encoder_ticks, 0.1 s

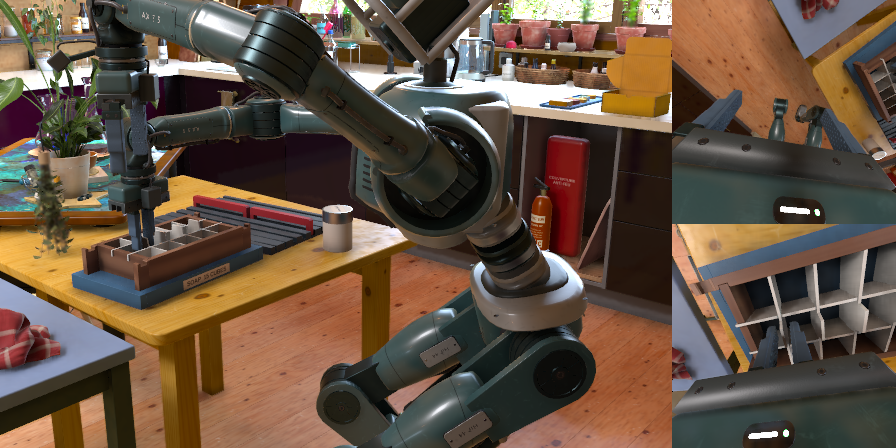R joints 87 26 -88 71 -93 90 80, 564 -150 85, 0 -1 -100, -58 -82 0, 18. L joints 133 33 -114 80 124 -98 42, 482 196 330, 0 0 -100, 0 -100 0, 110. Torso joints 164. Base. Camera 184 1298 564, 0 -96 -29, -100 0 0
3041,2343,1049,2855,990,3076,2962,18,3561,2423,755,2963,3461,932,2530,110,164,0,0,2048

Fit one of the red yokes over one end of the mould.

3054,2346,1055,2859,997,3090,2962,18,3562,2424,755,2964,3461,932,2530,110,164,0,0,2048
